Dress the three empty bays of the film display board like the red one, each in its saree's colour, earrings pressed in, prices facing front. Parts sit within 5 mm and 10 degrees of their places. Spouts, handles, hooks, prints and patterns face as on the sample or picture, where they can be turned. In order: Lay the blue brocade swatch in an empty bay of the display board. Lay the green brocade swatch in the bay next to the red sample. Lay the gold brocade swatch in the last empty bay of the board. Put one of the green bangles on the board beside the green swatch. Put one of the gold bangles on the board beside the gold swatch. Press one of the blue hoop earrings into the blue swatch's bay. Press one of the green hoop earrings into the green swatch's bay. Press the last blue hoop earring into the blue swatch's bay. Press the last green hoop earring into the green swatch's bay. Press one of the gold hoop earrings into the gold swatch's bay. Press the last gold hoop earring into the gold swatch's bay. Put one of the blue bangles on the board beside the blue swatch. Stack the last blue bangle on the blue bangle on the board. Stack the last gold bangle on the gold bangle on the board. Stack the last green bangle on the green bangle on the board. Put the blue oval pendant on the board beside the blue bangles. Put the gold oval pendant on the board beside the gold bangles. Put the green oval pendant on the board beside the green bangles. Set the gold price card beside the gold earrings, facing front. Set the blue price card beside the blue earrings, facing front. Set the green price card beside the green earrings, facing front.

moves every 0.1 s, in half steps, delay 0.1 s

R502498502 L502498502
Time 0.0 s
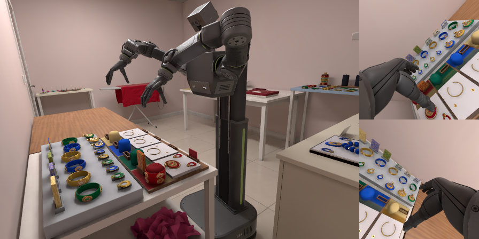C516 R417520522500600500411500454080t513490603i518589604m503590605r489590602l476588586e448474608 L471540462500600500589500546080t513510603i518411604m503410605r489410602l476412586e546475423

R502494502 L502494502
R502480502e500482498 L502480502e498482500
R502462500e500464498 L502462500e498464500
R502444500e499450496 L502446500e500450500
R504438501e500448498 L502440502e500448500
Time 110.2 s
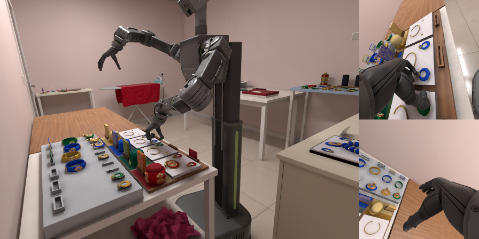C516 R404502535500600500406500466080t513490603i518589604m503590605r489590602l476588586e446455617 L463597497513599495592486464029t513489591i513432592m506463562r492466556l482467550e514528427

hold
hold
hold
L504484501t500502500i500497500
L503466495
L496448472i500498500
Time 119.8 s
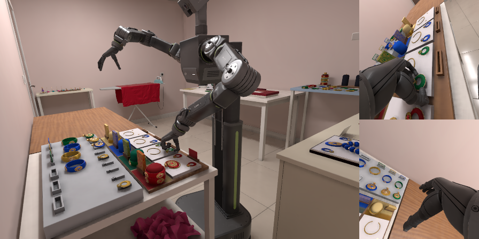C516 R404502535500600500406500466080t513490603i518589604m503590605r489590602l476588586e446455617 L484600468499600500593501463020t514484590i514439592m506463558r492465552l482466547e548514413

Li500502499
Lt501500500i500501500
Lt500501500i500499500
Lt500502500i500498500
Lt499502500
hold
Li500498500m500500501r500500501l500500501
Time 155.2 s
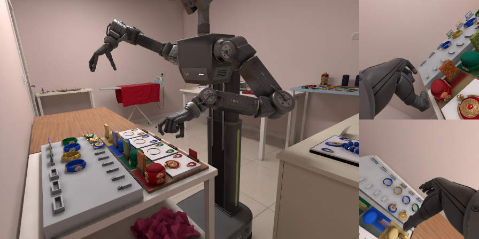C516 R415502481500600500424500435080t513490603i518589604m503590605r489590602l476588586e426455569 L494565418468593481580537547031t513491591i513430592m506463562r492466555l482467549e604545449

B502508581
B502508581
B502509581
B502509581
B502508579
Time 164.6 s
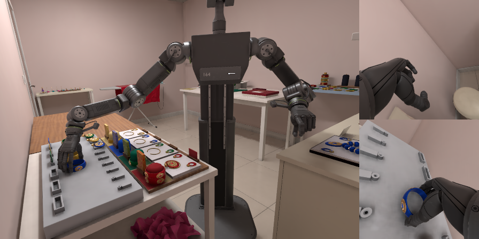C516 R392592429501600500497500400072t513497604i518581605m503581605r490581602l476583589e439538507 L596565408490593464526537589031t513491591i513430592m506463562r492466555l482467549e653545503

Rt500503500i500499500m500499500r500495500l501496502
Rt500510501i500496501r500496500l501495502
Rt500516501i500492501m500498500
Rt500519501i500490501m500495500
Rr500498500
R500488502i499489501m500494500r500497500
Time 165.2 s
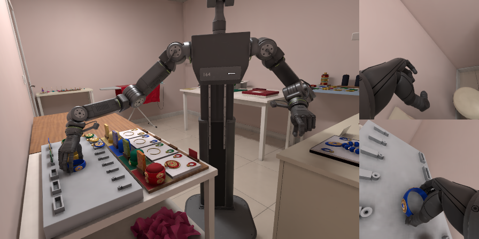C516 R392592430501600500497500400069t513499604i518581605m503581605r489577602l477577591e439538507 L596565408490593464526537589031t513491591i513430592m506463562r492466555l482467549e653545503

R500472502
R506450511500502500500
R518430525
R537430553500504500500
R553444581500506500500
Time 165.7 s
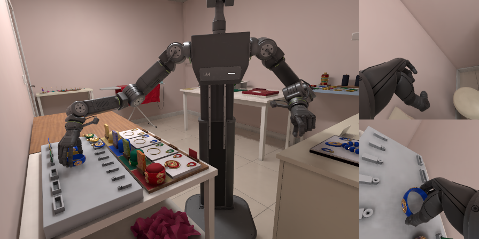C516 R394583432500600500496500400069t513499604i518581605m503581605r489576602l477577591e438537516 L596565408490593464526537589031t513491591i513430592m506463562r492466555l482467549e653545503

R567460603500508500500
R573468614500510500500e550520624
R575470616500510498500
R573470618502510498500e561502620
R573474618502510498500e562484622
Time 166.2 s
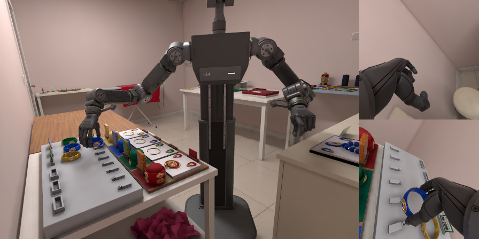C516 R408574454500600499489499401069t513499604i518581605m503581605r489576602l477577591e448540543 L596565408490593464526537589031t513491591i513430592m506463562r492466555l482467549e653545503

R575484618502510500500e573482618
R573494614502510500500
R570502608502508498500
R556518586502506498500e593502562
R535542553500504498500e573514529
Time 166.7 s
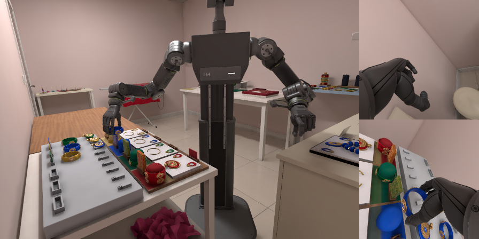C516 R424572479500600500482500402069t513499604i518581605m503581605r489576602l477577591e466538566 L596565408490593464526537589031t513491591i513430592m506463562r492466555l482467549e653545503

R516554524e545520505
R505550507
R500532502
hold
hold
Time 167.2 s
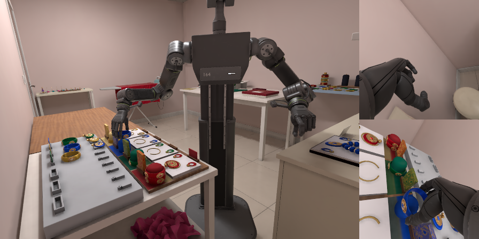C516 R427581483501600500481500402069t513499604i518581605m503581605r489576602l477577591e473541566 L596565408490593464526537589031t513491591i513430592m506463562r492466555l482467549e653545503

hold
hold
R500500500
R498502500
hold
R498502500
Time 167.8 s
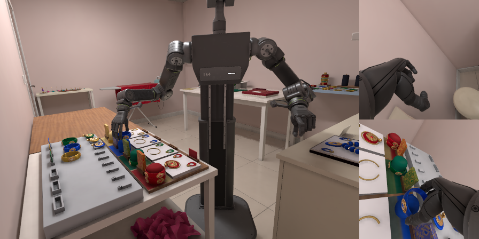C516 R427582484501600500481500402069t513499604i518581605m503581605r489576602l477577591e473541566 L596565408490593464526537589031t513491591i513430592m506463562r492466555l482467549e653545503

hold
hold
R500498500
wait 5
R502504498502500500500
R501512494
R501532494
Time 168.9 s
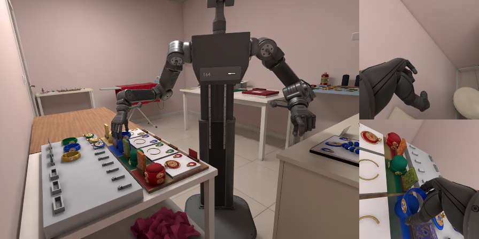C516 R426582483501600500481500402069t513499604i518581605m503581605r489576602l477577591e472541565 L596565408490593464526537589031t513491591i513430592m506463562r492466555l482467549e653545503

R500552498
R500568502
R502570502
R502558500t499517500m501495500r501497500
R500540500
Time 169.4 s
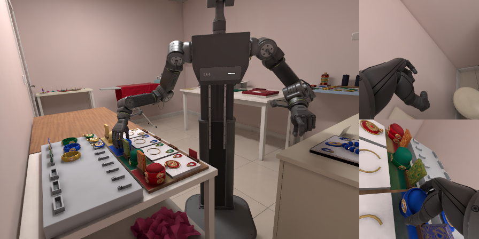C516 R426595483501600501481501402069t513499604i518581605m503581605r489576602l477577591e474544563 L596565408490593464526537589031t513491591i513430592m506463562r492466555l482467549e653545503

R500520500
hold
R500502502
R500500502
hold
hold
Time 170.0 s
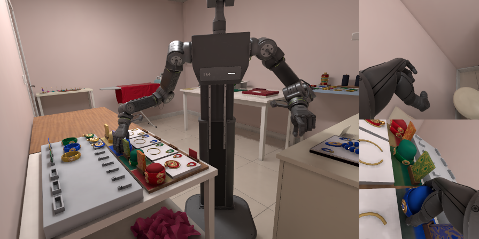C516 R426599483501600501481501402069t512499604i518580605m504581605r490576602l477577591e475545562 L596565408490593464526537589031t513491591i513430592m506463562r492466555l482467549e653545503

hold
R500500500t500509501i500495501m500497500r500499500
Rt501500500i500499500m500499500r500499500
Rt500499500i500501500m500501500r500501500l500501500
Rt500499500i500502500m500502500r500502500l500502499
Rt499499500i500503500m500503500r500503500l500503499
R500496502t500498500i500503500m500503500r500504500l500504499
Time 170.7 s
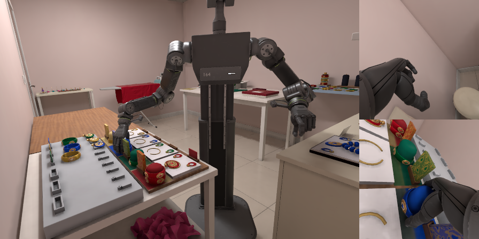C516 R426599483501600501481501402074t512496604i518583605m504583605r490578602l477577591e475545562 L596565408490593464526537589031t513491591i513430592m506463562r492466555l482467549e653545503

R500474502t500493499i500504500m500507500r500509500l500508496
R500446500i500504499r500511500
R500414500i500503499
R498394500l499505497e480476515
R486392498
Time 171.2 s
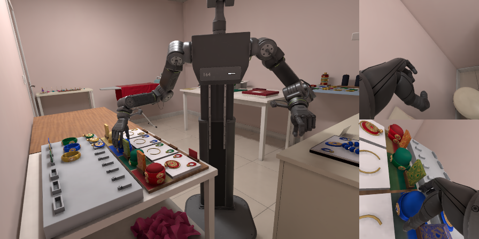C516 R426586483501600501481501402080t512489603i518586605m504589605r490590602l478582589e472542565 L596565408490593464526537589031t513491591i513430592m506463562r492466555l482467549e653545503

R467402497l499505497
R434436492500502500500l499505497
R401470491500504500500
R381496488500506500500
R375508489500506500500
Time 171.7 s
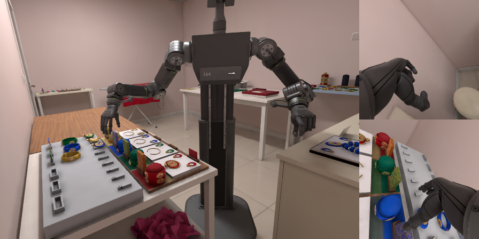C516 R411573481501600501479501402080t512489603i518585605m504589605r490590602l477585587e459537561 L596565408490593464526537589031t513491591i513430592m506463562r492466555l482467549e653545503

R375516489500506502500
R377520489499506504500
R377524489499506504500
R377526489i500504499
R383524490500506502500
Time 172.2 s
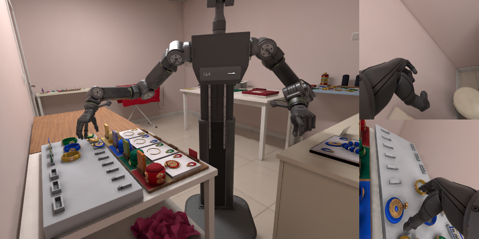C516 R383578478501600500475500403080t512489603i518586605m504590605r490590602l477586587e444534547 L596565408490593464526537589031t513491591i513430592m506463562r492466555l482467549e653545503

R393524491
R416528493
R439532496501504504500
R465532499l499502499
R484526502
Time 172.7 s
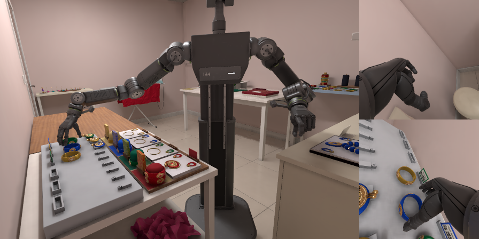C516 R365584476501600500473500404080t512489603i518589604m504590605r490590602l477586587e435530531 L596565408490593464526537589031t513491591i513430592m506463562r492466555l482467549e653545503

R496516503
hold
hold
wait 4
R504496501
hold
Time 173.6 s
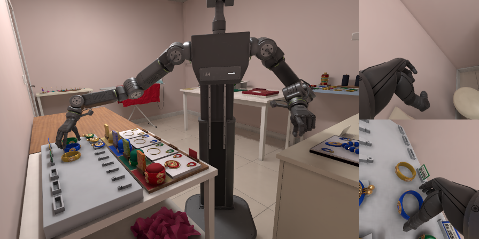C516 R364586476500600500472500404080t512489603i518589604m504590605r490590602l476588586e435530530 L596565408490593464526537589031t513491591i513430592m506463562r492466555l482467549e653545503

hold
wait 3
R502498502
R502502502t500508502i500495501m500497500r500497500l500498501
R502518502t500510502i500493501m500495500r500495500l500496502
R502534502t500509501i500493501m500495500r500495500l500497502
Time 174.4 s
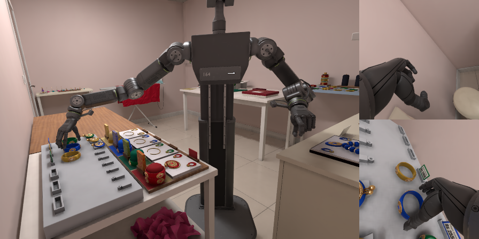C516 R365587476500600500472500404078t512495604i518584605m504587605r490587602l476585587e435531530 L596565408490593464526537589031t513491591i513430592m506463562r492466555l482467549e653545503

R502532502t500505500i500495500m500495500r500495500l500499501
R500518502t500504500i500495500m500495500r500495500
Rt501500500i499500500m500495500r500495500l500497501
R502502502m500495500r500495500l500496502
Rt500508501i500496501m500499500r500495500l500493503
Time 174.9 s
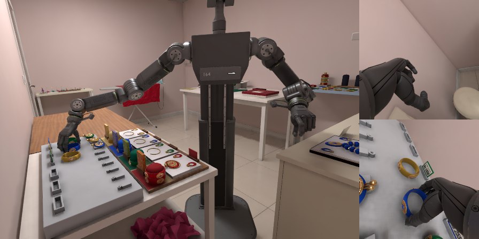C516 R365591476500600500472500404072t513497604i517582605m504581605r490579602l476582589e435532527 L596565408490593464526537589031t513491591i513430592m506463562r492466555l482467549e653545503

Rt500516501i500492501m500499500
Rt500520501i500490501m500497501
R502496502r500498500
R502480502m500495500r500497500
R504462501t500517500
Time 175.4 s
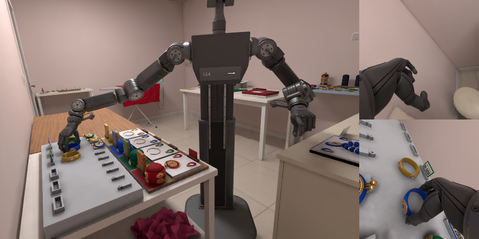C516 R365591476500600500472500404069t513499605i518581605m503582605r489577602l476577591e435532528 L596565408490593464526537589031t513491591i513430592m506463562r492466555l482467549e653545503

R519438503
R541426506498498500500
R579434510500496500500
R610450515500496500500
R628462516500494498500
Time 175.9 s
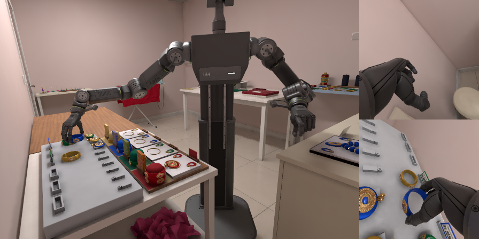C516 R376578477499600501474500403069t513499604i518581605m503581605r489577602l476577591e441533543 L596565408490593464526537589031t513491591i513430592m506463562r492466555l482467549e653545503

R634468517
R634470515500494498500
R634472515500494498500
R636480515500494498500
R636490515500494498500
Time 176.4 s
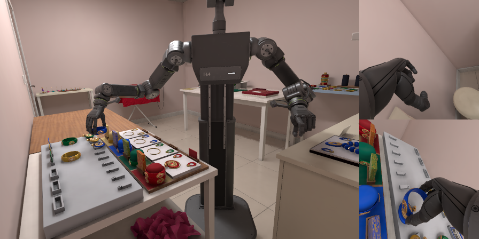C516 R405572481499600500478500403069t513499604i518581605m503581605r489577602l476577591e457536559 L596565408490593464526537589031t513491591i513430592m506463562r492466555l482467549e653545503

R628500514500494498500t499517500r501497500
R613512512
R578532508
R541550504500498498500
R514552502
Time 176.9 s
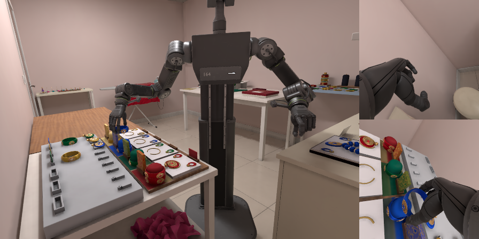C516 R426576484499600500480500402069t512499604i518580605m503581605r490577602l476577591e471539567 L596565408490593464526537589031t513491591i513430592m506463562r492466555l482467549e653545503

R502540502
R500522500
hold
hold
hold
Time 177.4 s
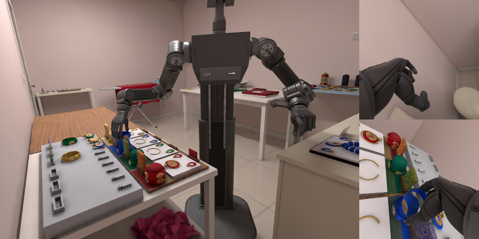C516 R427581483500600500481500402069t512499604i518580605m503581605r490577602l476577591e473540566 L596565408490593464526537589031t513491591i513430592m506463562r492466555l482467549e653545503

hold
hold
hold
R498500500
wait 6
R502502498
R503508495
R503522495
R504536497
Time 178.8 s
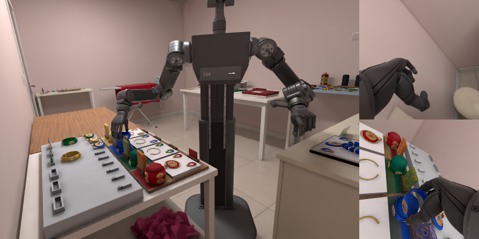C516 R427582483500600500481500402069t512499604i518580605m503581605r490577602l476577591e473541566 L596565408490593464526537589031t513491591i513430592m506463562r492466555l482467549e653545503

R502546500
R502550500
R500540500
R500528500
R500514500i498490500m501496500
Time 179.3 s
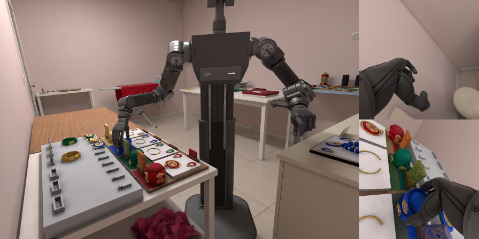C516 R427592482500600500481500402069t512499604i518580605m503581605r490577602l476577591e474543564 L596565408490593464526537589031t513491591i513430592m506463562r492466555l482467549e653545503

hold
hold
hold
R500500502t500513501i499493501m500497500
R500502502t500504500i500498500m500499500r500499500
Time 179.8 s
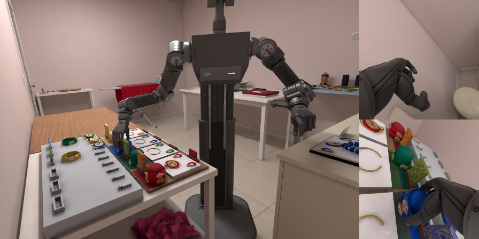C516 R427593482500600500481500402069t512499604i517580605m504581605r490577602l476577591e474543564 L596565408490593464526537589031t513491591i513430592m506463562r492466555l482467549e653545503

Rt500499500i500501500m500501500r500501500l500501500
Rt500499500i500501500m500501500r500502500
Rt500499500i500502500m500502500r500502500l500502499
R500496500t500498500i500502500m500503500r500503500l500503499
R500474500t500495500i500506500m500506500r500507500l500506497
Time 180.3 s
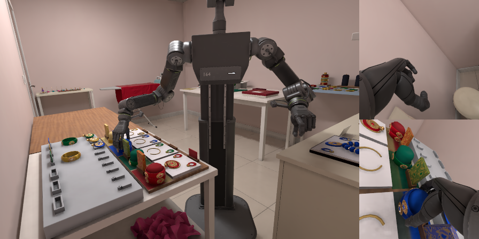C516 R427593483500600500481500402074t512497604i517583605m504583605r490579602l476577591e474543564 L596565408490593464526537589031t513491591i513430592m506463562r492466555l482467549e653545503

R500444500t500493499i500505500m500506500r500511500l500511495
R500414500t501495499i500504499
R495398497l500506497
R466414479l500503498
R431444458500502500500
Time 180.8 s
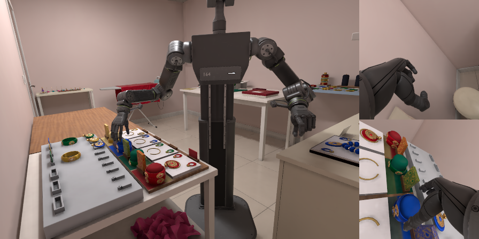C516 R426578482500600500481500402080t513490603i517586605m504589605r490590602l477587586e469539566 L596565408490593464526537589031t513491591i513430592m506463562r492466555l482467549e653545503

R402476441500504500500
R388494435500506500500
R386506433
R388514433500504500500
R388516433498504502500
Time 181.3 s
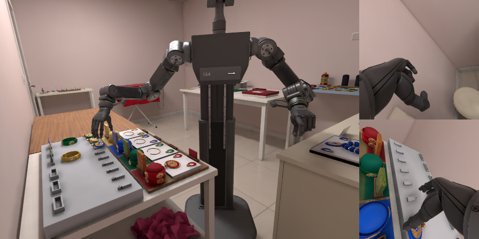C516 R404575469501600501478501402080t513489603i517586605m504589605r490590602l477586587e449538549 L596565408490593464526537589031t513491591i513430592m506463562r492466555l482467549e653545503

R388518433498506502500
R391518436
R400520441498504502500
R424530455500504502500l499502499
R449540472
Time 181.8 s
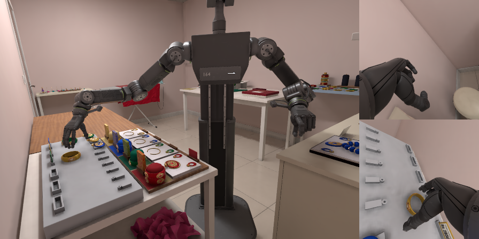C516 R381579454501600500475500403080t513489603i517586605m504589605r490590602l477586587e436533527 L596565408490593464526537589031t513491591i513430592m506463562r492466555l482467549e653545503

R475542486
R491534495
hold
R502508502
hold
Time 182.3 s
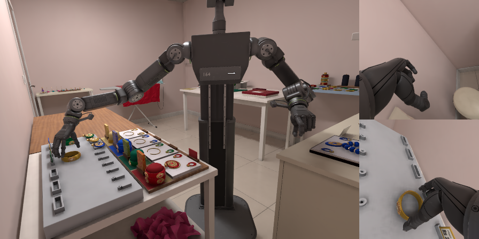C516 R376586451501600500474501403080t513489603i517586605m504589605r490590602l476588586e435533522 L596565408490593464526537589031t513491591i513430592m506463562r492466555l482467549e653545503

hold
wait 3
R503496504
hold
hold
hold
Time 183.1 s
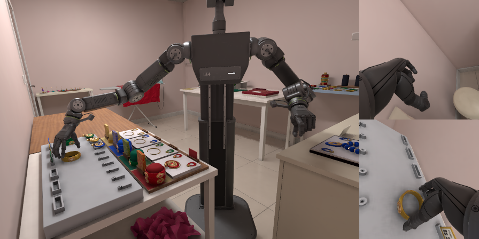C516 R376586451500600501474501403080t513489603i517587605m504589605r490590602l476588586e436534522 L596565408490593464526537589031t513491591i513430592m506463562r492466555l482467549e653545503

hold
R502498502
hold
R502504502t500509501i501497500m500496500r500496500l500497502
R503522504t500510501i500496500m500494500r500494500
R503534504498500500500t500509501i500497500l500496502
R502530502t500507500i500501499m500494500r500495500l500496502
Rt500502500i500506498m500494500r500494500
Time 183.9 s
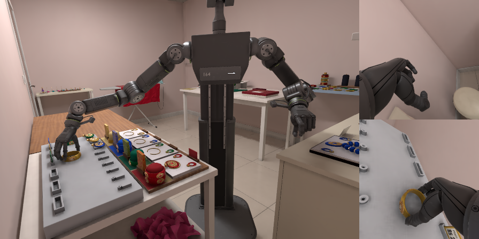C516 R376591452500600500474500403072t513498604i517581607m504583605r490584602l476583588e437535521 L596565408490593464526537589031t513491591i513430592m506463562r492466555l482467549e653545503

Ri500506498m500495500r500494500
Rt500504500i500504499m500499500r500497500l501498501
Rt500510501i500499500m500498500
Rt500515501i500494502m500496501
Rt500518501m500493501
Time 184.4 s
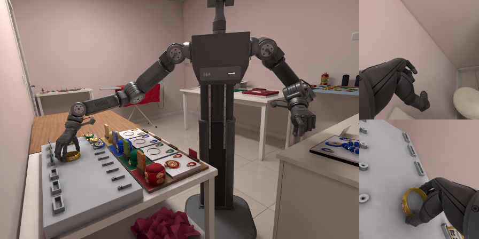C516 R376591451500600500474500403070t513500604i517584606m503583605r490579602l477580590e437535520 L596565408490593464526537589031t513491591i513430592m506463562r492466555l482467549e653545503

R503498504
R502482502m500491500l500499500
R501460504t500516500
R504426510i500493502
R512414526
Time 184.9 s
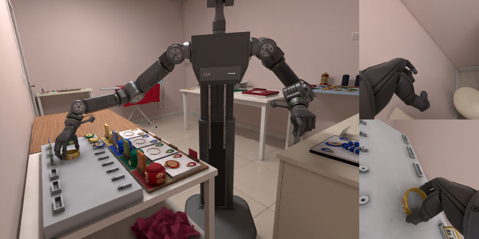C516 R376585452500600500474500403069t513502605i518584606m503583605r490579602l477579590e436534523 L596565408490593464526537589031t513491591i513430592m506463562r492466555l482467549e653545503

R528428562500498500500
R541452595
R549472618500496500500
R552480625
R553482627500496500500
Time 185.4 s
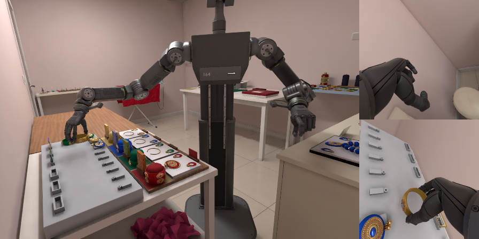C516 R384575471500600499476499403069t513501605i518584606m503583605r490579602l477579590e443534544 L596565408490593464526537589031t513491591i513430592m506463562r492466555l482467549e653545503

R555484627
R555484627502496498500
R555488627502496498500
R553492627500494498500
R552498625
